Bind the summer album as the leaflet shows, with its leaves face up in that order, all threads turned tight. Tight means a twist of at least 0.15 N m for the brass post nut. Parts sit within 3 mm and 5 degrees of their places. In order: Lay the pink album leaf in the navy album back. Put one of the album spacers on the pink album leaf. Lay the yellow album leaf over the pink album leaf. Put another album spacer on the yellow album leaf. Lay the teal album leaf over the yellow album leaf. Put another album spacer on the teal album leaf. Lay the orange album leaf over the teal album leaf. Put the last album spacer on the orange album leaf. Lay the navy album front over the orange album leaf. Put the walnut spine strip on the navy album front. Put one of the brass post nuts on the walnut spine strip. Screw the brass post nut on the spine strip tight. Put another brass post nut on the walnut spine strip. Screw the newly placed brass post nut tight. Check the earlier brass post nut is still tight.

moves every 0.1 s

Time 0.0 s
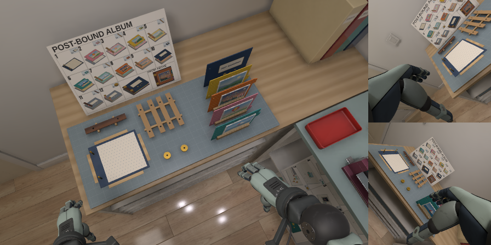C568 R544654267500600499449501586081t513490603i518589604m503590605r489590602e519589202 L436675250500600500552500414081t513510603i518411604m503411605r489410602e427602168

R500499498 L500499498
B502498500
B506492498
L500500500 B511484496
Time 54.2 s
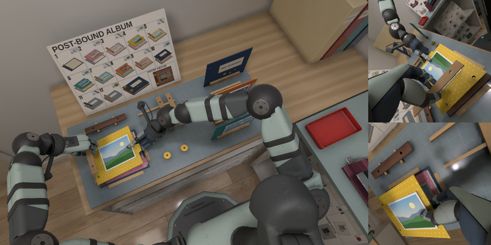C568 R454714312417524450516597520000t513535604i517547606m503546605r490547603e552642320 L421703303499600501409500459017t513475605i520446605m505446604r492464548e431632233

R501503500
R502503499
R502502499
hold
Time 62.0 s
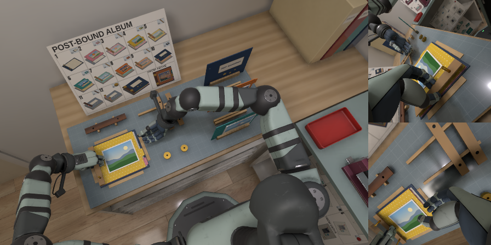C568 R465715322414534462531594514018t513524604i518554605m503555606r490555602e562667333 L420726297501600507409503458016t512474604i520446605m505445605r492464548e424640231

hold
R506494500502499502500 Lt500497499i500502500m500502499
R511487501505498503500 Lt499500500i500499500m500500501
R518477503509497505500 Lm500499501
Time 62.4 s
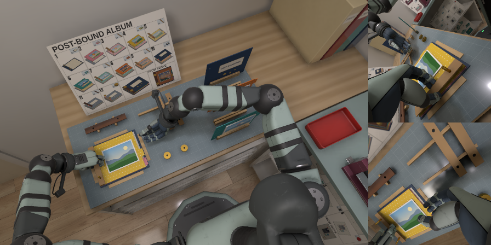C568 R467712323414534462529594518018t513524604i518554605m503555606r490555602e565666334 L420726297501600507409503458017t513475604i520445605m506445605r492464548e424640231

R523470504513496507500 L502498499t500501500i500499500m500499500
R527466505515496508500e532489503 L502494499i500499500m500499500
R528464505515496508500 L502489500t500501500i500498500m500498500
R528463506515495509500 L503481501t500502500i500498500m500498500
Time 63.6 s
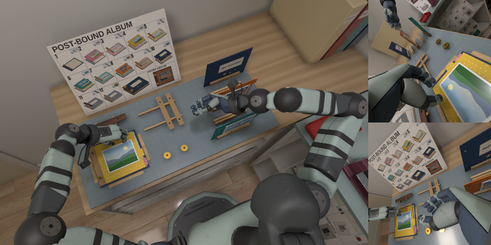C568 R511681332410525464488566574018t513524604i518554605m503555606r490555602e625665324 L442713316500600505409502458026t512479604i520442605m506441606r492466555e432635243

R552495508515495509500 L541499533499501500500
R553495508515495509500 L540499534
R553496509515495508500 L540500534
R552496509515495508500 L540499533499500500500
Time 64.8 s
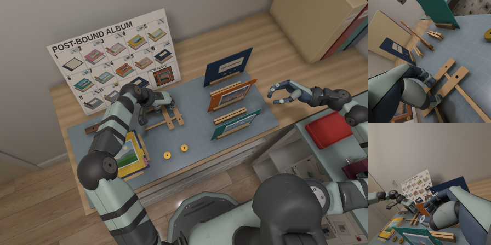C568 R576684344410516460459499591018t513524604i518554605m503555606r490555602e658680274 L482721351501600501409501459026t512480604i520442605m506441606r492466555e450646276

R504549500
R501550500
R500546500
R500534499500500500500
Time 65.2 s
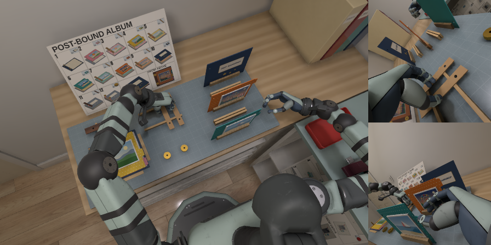C568 R577703345410516459459498591018t513524604i518554605m503555606r490555602e657681276 L482722351501600500409501459026t512480604i520442605m506441606r492466555e450647276

R500522499
R500510499
hold
R499499498
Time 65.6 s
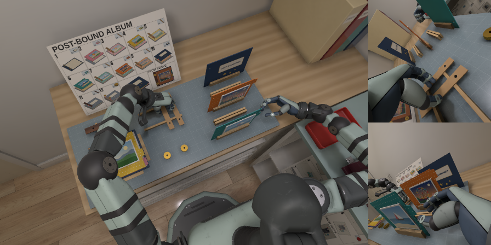C568 R578711345410516459459498591018t513524604i518554605m503555606r490555602e657681278 L482722351501600500409501459026t512480604i520442605m506441606r492466555e450647276

hold
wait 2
R499499499 L499499499
R498499499 L498499499
hold
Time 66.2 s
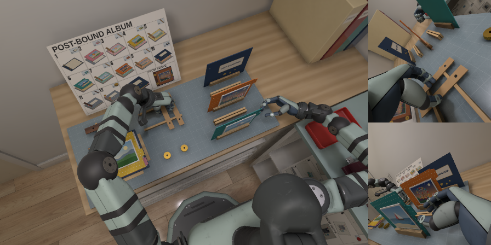C568 R577711345410516459459498591018t513524604i518554605m503555606r490555602e657681278 L481721351501600500409501459026t512480604i520442605m506441606r492466555e450647276

R499499498 L499500498
hold
hold
R495500497 L500502499
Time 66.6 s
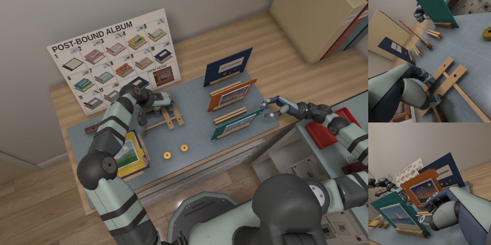C568 R577711344410516459459498591018t513524604i518554605m503555606r490555602e657681278 L481722351501600500409501459026t512480604i520442605m506441606r492466555e450647276

R490501494 L500505499
R485502491 L499507499501500501500
R481502490 L499508499
R479502489 L499507499
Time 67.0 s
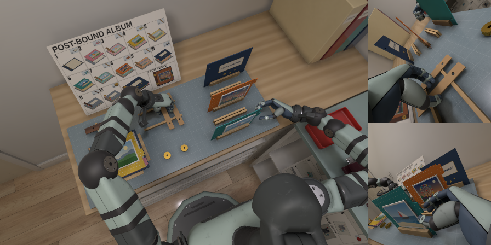C568 R571712341410516459459498591018t513524604i518554605m503555606r490555602e657681279 L481725351500600501409500459026t512480604i520442605m506441606r492466555e450648277

R480502490501500500500 L498506499
R484502492 L498505498
R489501494
R494500496 L499501498
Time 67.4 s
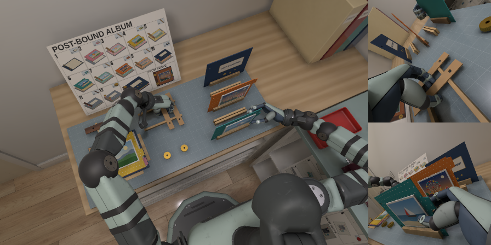C568 R564713338410516459458497591018t513524604i518554605m503555606r490555602e656682281 L481727351500600501409500459026t512480604i520442605m506441606r492466555e450649277

hold
hold
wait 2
L500498499
hold
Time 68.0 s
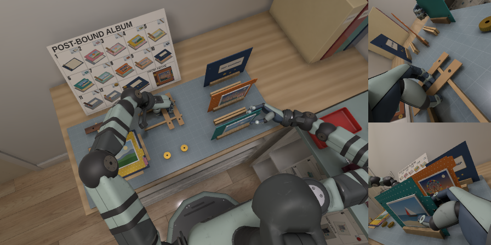C568 R564714338410516459459497591018t513524604i518554605m503555606r490555602e656682281 L481727351500600501409500459026t512480604i520442605m506441606r492466555e450649277

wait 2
Rt500504500i500497500m500496500r500497500 Lt500497500i500503500m500505499
Rt500505500i500496500m500494500r500496500 Lt500495500i500504500m500506499
Rt500505500i500496500r500496500 Li500504500
Rt500505500i500495500m500494500r500496500 Lt500499500i499500500m499501500
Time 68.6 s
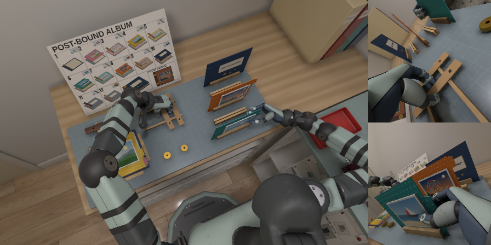C568 R564714338410516459459497591010t513528604i518551605m503550606r490551602e656682281 L481727351500600501409500459018t512476605i520445605m506446605r492466555e450649277

Rt500504500i500495500m500494500r500496500 Lt501495498i499502499m499502499r500500499
Rt500504500i500495500m500494500r500496500 Lt501494498r500500497
Rt500502500i500495500m500498499r500496500 Lt501493498i500503499m500503499
Rt500500499i500495500r500496500 Lt500495499m500503499
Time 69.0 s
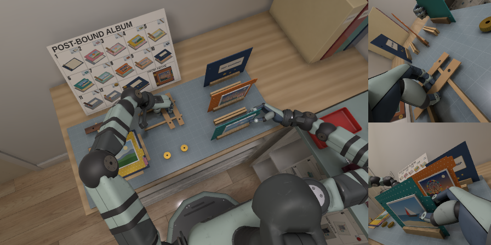C568 R564714338410516460459497591003t513531605i518546606m503546606r490547602e656682281 L481727351500600501409500459017t513475604i519445605m505446605r492466553e450649277

Rt500507498i500497499m500496498r500493500 Lr500500498
Rt501514495i499495497m501494498 Li500503500r500500498
Rt502520493i499492496m501493498r500497499 Lr500500498
Rr501496498
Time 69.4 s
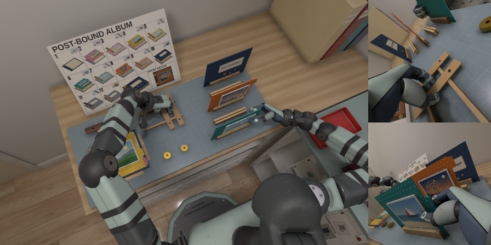C568 R564714338410516460459497591000t513532605i518545605m504545606r489544603e656682281 L481727351500600501409500459017t513475604i520445605m505446605r492466551e450649277

Rm500494497r501495498 Lr500499498
Ri499492496r501495498
Rt501517493
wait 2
Rr500504500
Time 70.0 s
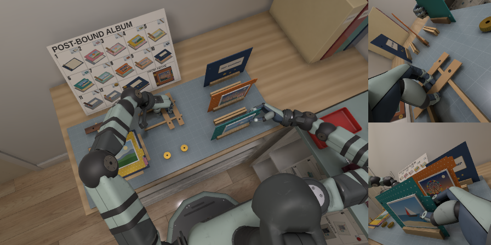C568 R564714338410516460459497591000t513532605i517545605m503545606r489544603e656682281 L481727351500600501409500459017t513475604i520445605m505446605r492465549e450649277

hold
hold
hold
Rr500499500
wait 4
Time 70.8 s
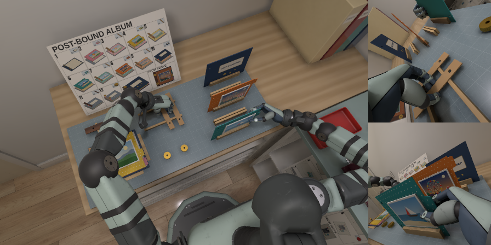C568 R564714338410516460459497591000t513533604i517545605m503545606r489547603e656682281 L481727351500600501409500459017t513475604i520445605m505446605r492465549e450649277

R500496498 L499498498
R500491498 L499495498
R499484498 L499489498
R498478498499500500500 L500484498
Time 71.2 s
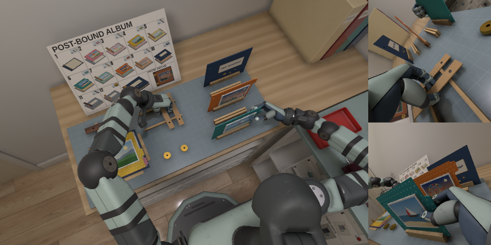C568 R563709338410516460459498591000t512533604i517545605m503545606r489547603e657682279 L480724351500600501409500459017t513475604i520445605m505446605r492465549e450648277

R494472497497500499500 L500477499
R488468496494500497500 L499472498
R480467495490501494500 L495471495
R472467494488501493500 L490474492
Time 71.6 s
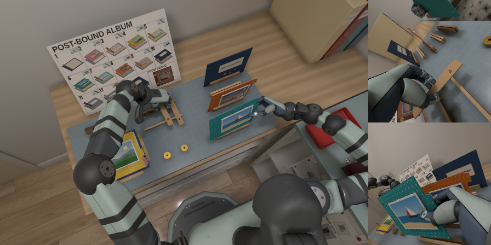C568 R557695337411517458460511591000t513533604i517546605m503545606r489547603e657681279 L479712350500600501409501459017t513475604i520445605m505446605r492465549e450642273

R467473493486501492500 L481481485e487490484
R464481493485502492500 L472488478
R462488493484502492500 L466493473
R462492493484502491500 L463495470
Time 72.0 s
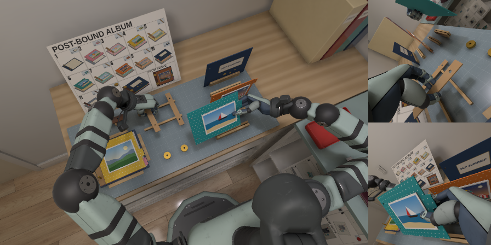C568 R543688334412518456464534587000t513533604i517546605m503545606r489547603e652678293 L469708341500600501409501459017t513475604i520445605m505446605r492465549e443637264

R463493493485502491500 L463495470
R463493493485502492500 L463495470499500501500
R463493493484502492500 L463495470t499495499i499503499r500499499
R462494493484502492500e463483541 L463496471
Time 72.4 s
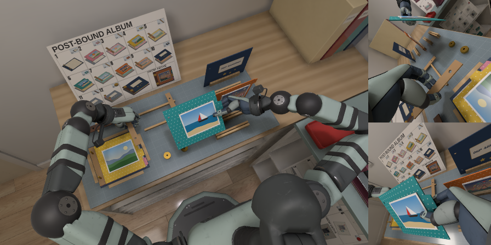C568 R527686332413519454472558577000t513533604i517546605m503545606r489547603e640671312 L453706328500600501409500459017t512475604i520446605m505446605r492465549e437634252

R461496493484502491500e458484539 L462496471
R461500492484501491500 L463495470
R459506490484501492500 L463495470
R458513489485502492500 L464495470
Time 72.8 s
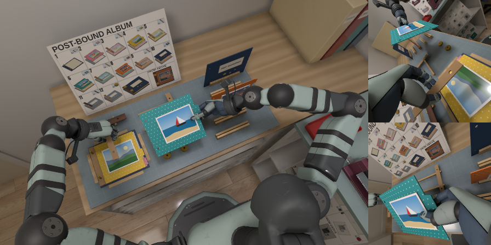C568 R507687328415519451484580558000t513533604i517546605m503545606r489547603e621664327 L434704313500600501409500459017t511475604i519446605m505446605r492464548e433632241

R456518489485502492500 L465496472
R456520488484502492500 L468496475
R456521488484502492500e445502515 L477497481
R456522488485502492500e445508512 L486497487500500501500
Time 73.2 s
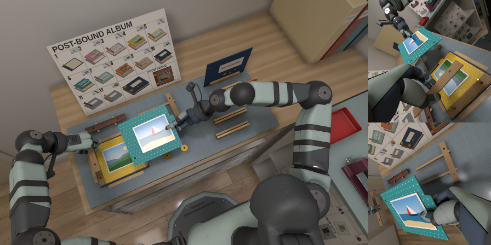C568 R486696322416518449497593537000t513533604i517546605m503545606r489547603e597662335 L422703304499600501409500459017t511475604i519446605m505446605r492464548e431632234

R456522488485502492500 L494498494
R457521489484502492500 L499499498
R458520489485502492500
R462519489487501493500
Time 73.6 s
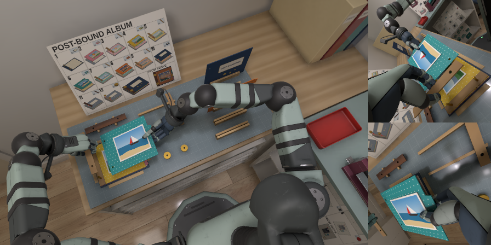C568 R467706317417517446511598515000t513533604i517546605m503545606r489547603e573666336 L420703303499600501409499459017t511475604i519446605m505446605r492464548e431632234

R472513492490501495500
R484509495493501497500 Lt501494499
R494504497
hold
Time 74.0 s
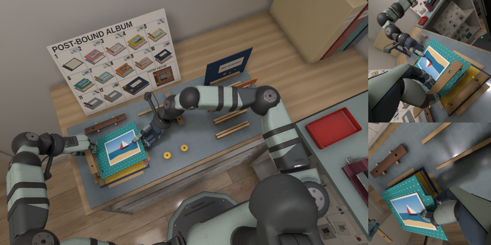C568 R460710315418516446515599506000t513533604i517546605m503545606r489547603e563668334 L420703303499600501409499459017t512475604i519446605m505446605r492464548e431632234

hold
R501498500500500500500
L501499499
R501499499
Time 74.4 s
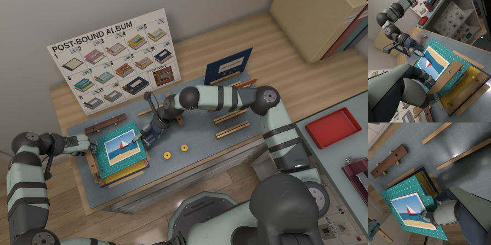C568 R460710316418516446515599506000t513533604i517546605m503545606r489547603e562668334 L420703303499600501409499459017t512475604i519446605m505446605r492464548e431632234

hold
hold
R503499500 L503499499
R504500500 L503499500
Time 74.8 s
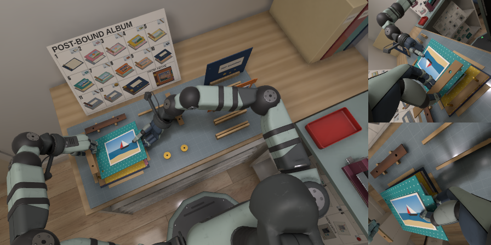C568 R460710316418516446515599507000t513533604i517546605m503545606r489547603e562668334 L421703303499600501409499459017t512475604i519446605m505446605r492464548e431632233

L503498500
hold
hold
hold
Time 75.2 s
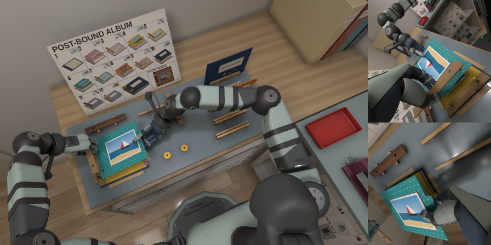C568 R460710316418516446515599506000t513533604i517546605m503545606r489547603e563668334 L421702303499600501409499459017t512475604i519446605m505446605r492464548e431632234

R501500499501500501500
R502501500503499502500
R502502501504498504500
R500503500505497505500
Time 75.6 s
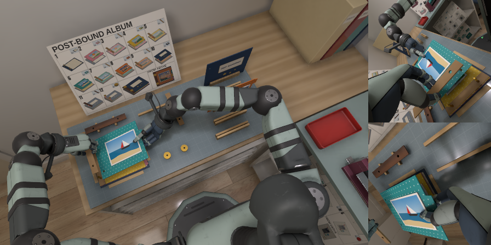C568 R460711316418515445511599511000t513533604i517546605m503545606r489547603e564669334 L421702303499600501409499459017t512475604i519446605m505446605r492464548e431632234

R497504498505498505500
R494504496504498504500
R491504493503499502500
R489503492 Lt502494498
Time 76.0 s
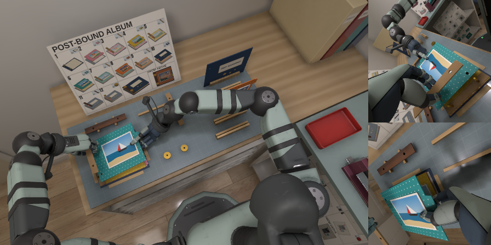C568 R457713314419515444506598517000t513533604i517546605m503545606r489547603e562670334 L421702303499600501409499459017t512475604i519446605m505446605r492464548e431632234

R492502493
R495502495
hold
R501500499
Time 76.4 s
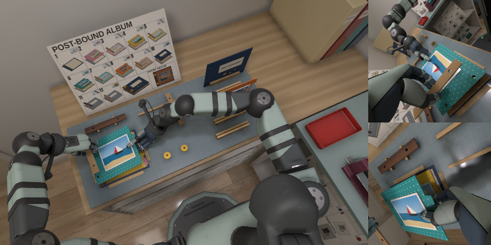C568 R454714312419515444506598517000t513533604i517546605m503545606r489547603e559671333 L421702303499600501409499459017t513475604i519446605m505446605r492464548e431632234

hold
hold
R502500499
R502501499
R502501500500500501500 Lt500495499
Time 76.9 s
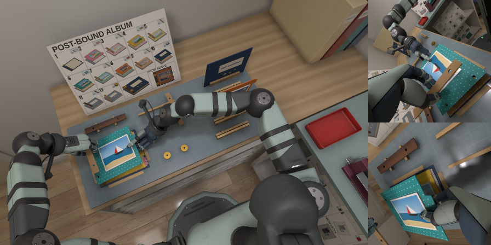C568 R454714312419515444506598517000t513533604i517546605m503545606r489547603e559671333 L421702303499600501409499459017t513475604i519446605m505446605r492464548e431632234

R501502500
R501502500
R501502499
R502502499
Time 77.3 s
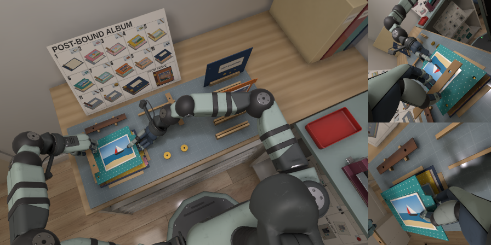C568 R454715312419514444506598517000t513533604i517546605m503545606r489547603e559672333 L421702303499600501409499459017t512475604i519446605m505446605r492464548e431632234

R502503499
R501503500
R501502500
hold
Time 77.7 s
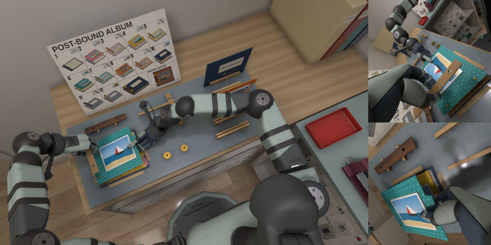C568 R454717312419514444506598517000t513533604i517546605m503545606r489547603e559673333 L421702303499600501409499459017t512475604i519446605m505446605r492464548e431632234

hold
hold
R501501499500500499500
R501503498501500498500
R501504498501500498500
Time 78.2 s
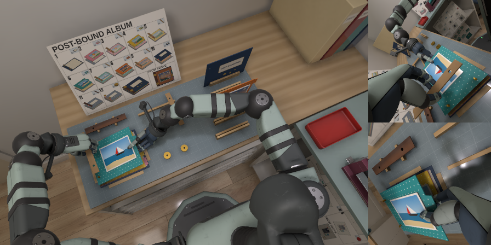C568 R454718312419516444507598517000t513533604i517546605m503545606r489547603e559672333 L421702303499600501409499459017t512475604i519446605m505446605r492464548e431632233

R501504499501500498500
R501503499
hold
hold
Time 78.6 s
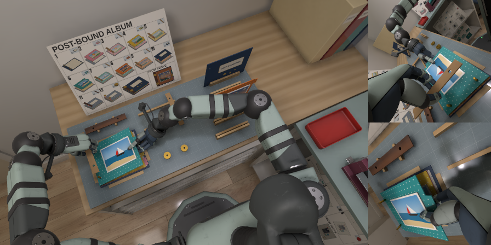C568 R454719312419518444509598518000t513533604i517546605m503545606r489547603e558672332 L421702303499600501409499459017t512475604i519446605m505446605r492464548e431632234

hold
R502500500501502498500t500508497i500495498m500497498
R503501500501504495500t499500500i500499500m500499500 Lt499495499
R503502499501506492500t500499500i500501500m500501500r500501500
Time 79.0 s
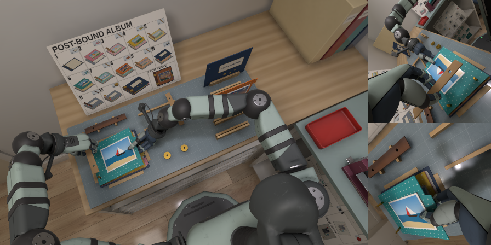C568 R455720312418523448515597519002t513532605i517547605m503545606r489547603e557671332 L421702303499600501409499459017t512475604i519446605m505446605r492464548e431632233

R504503499502508489500
R504503499502509487500t500500499i500501500m500501500r500502500
R504503500502509487500t500499500i500501500m500501500r500502500
R505503501503508487500t500495500i500505500m500505499r500506500
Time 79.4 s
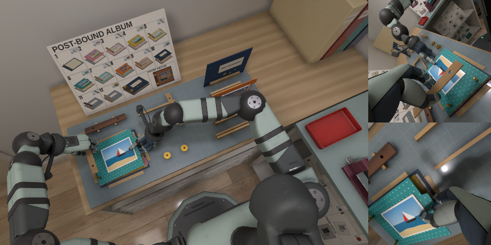C568 R456722313418540460536592519005t513530604i517548605m503547606r489549603e551665328 L421702303499600501409499459017t511475604i519446605m505446605r492464548e431632233

R506503501504506487500t500493500i500507500m500510499r500507499
R508503501505503488500t500495500m501507499e483492488 L501500499
R509502502505501490500i500503500r500502499 L501501498
R511502504503500493500 L501505497
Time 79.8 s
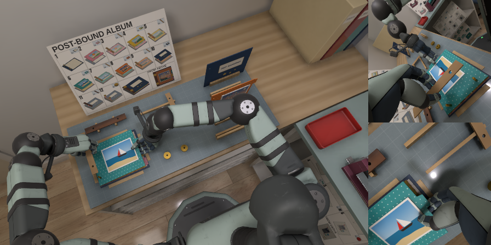C568 R458724314424555466550584522016t513525604i517555605m503551604r489555602e544661323 L421703302499600501409499459017t511475604i519446605m505446605r492464548e431632234

R513501505502500496500m500505501 L502509495500501499500
R514496507500500499500m500504501 L501515492500502499500
R514491508499499503500m500501501 L500519490500503499500
R512487508497499507500m500499500 L501519490
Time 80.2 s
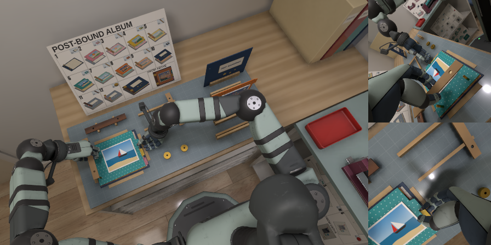C568 R464722317424555465550584523018t513525604i517555605m503556606r489555602e548659326 L421711299501600500408501462017t511475604i519446605m505446605r492464548e430634233

R509485509496500510500 L501518491500502499500
R505484509495500512500 L501515493t501494499
R502485508494500512500 L501512496
R501488506495500510500 L501507498
